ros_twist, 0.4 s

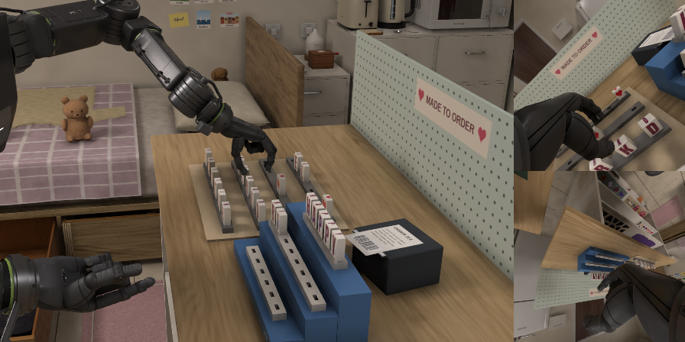R 453 -296 225, 94 23 25, 2 70 -71, 29, tips 12 11 104, 12 68 105, 5 37 62, -9 34 56, -18 33 50. L 521 335 109, 18 4 -98, -94 -28 -18, 36, tips 13 -15 104, 20 -64 105, 5 -64 105, -8 -34 56, -18 -33 50. Base. Camera 650 -930 627, -9 92 -38, 99 10 1

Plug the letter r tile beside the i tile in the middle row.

right_twist: {linear: {x: 0.000, y: 0.000, z: 0.000}, angular: {x: 0.00, y: 0.00, z: 0.00}}
right_gripper: {position: 0.029}
right_thumb: {thumb_x: 0.000, thumb_y: 0.000, thumb_z: 0.000}
right_index: {index_x: 0.000, index_y: 0.000, index_z: 0.000}
right_middle: {middle_x: 0.000, middle_y: 0.000, middle_z: 0.000}
right_ring: {ring_x: 0.000, ring_y: 0.000, ring_z: 0.000}
right_little: {little_x: 0.000, little_y: 0.000, little_z: 0.000}
left_twist: {linear: {x: -0.031, y: 0.105, z: -0.058}, angular: {x: 0.01, y: -0.01, z: 0.00}}
left_gripper: {position: 0.036}
left_thumb: {thumb_x: 0.000, thumb_y: 0.000, thumb_z: 0.000}
left_index: {index_x: 0.000, index_y: 0.000, index_z: 0.000}
left_middle: {middle_x: 0.000, middle_y: 0.000, middle_z: 0.000}
left_ring: {ring_x: 0.000, ring_y: 0.000, ring_z: 0.000}
left_little: {little_x: 0.000, little_y: 0.000, little_z: 0.000}
cmd_vel: {linear: {x: 0.000, y: 0.000}, angular: {z: 0.000}}
